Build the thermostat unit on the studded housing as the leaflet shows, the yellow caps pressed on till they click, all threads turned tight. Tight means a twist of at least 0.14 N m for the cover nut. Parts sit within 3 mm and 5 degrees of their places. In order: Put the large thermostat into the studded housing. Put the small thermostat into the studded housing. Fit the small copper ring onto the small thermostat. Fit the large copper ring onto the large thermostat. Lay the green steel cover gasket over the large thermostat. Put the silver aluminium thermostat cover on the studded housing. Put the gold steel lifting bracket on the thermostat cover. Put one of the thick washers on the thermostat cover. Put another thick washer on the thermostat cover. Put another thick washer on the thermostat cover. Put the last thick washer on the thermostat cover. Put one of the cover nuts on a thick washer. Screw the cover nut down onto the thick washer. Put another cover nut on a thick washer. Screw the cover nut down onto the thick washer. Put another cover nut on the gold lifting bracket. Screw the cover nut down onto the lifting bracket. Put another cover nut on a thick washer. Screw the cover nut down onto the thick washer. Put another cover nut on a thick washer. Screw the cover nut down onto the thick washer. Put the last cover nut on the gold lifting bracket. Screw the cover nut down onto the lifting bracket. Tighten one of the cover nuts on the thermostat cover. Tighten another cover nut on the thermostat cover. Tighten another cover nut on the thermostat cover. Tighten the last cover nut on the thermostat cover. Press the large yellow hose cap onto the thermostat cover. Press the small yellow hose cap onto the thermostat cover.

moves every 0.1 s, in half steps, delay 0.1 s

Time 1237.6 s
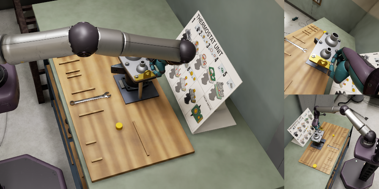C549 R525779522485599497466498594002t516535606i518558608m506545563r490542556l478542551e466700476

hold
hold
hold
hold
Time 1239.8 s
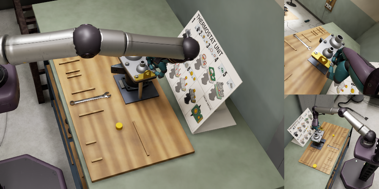C549 R526780522488599496448497585009t517530606i518564608m506543574r490540566l478539559e468706481

R497500500500508500500t501502499i501498499m500501500r500499500l501500500
Rt501505499i501495498m500500498r500500498l501500499
R497500500500502500500t500502501i500496501m500500502r500500501l500500501
R497500500500502500500
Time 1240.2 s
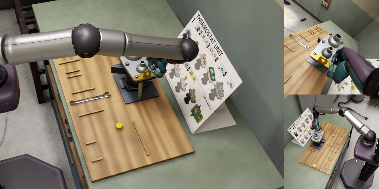C549 R526780522487599496452497588003t518534605i519560606m506544573r490540565l479539558e467704479

Rt500498501i500501501
R497500500500502500500t500506497i501494496m500500499r500500499l500500499
Rt501511494i502490493m500500497r500500497l500500497
R499498499500502500500t501510495i502491495
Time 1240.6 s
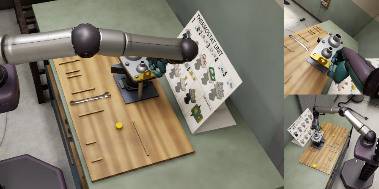C549 R526780522487599496453497588002t518535605i518559607m506543573r490540565l478539558e467704479

Rt501512494i502489494m500500497r500500497l501500498
R499498499500502500500i502488494m500500497r500500497l501501498
Rt501513493i502487493m500500497l501501498
R499498499500502500500t502514493i503486493m500500497r500501498l500500498
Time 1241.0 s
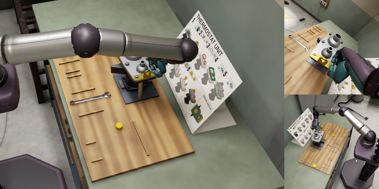C549 R526780522487599496454497589001t518535606i518559607m506543570r490540561l479540555e467704479

R499500499500508500500t502515492i503486492m500500497r500501498l500501498
R499500499499518501500
R499500499499528501500t502516491i503485491m500501498r500501498
R499500499497532503500
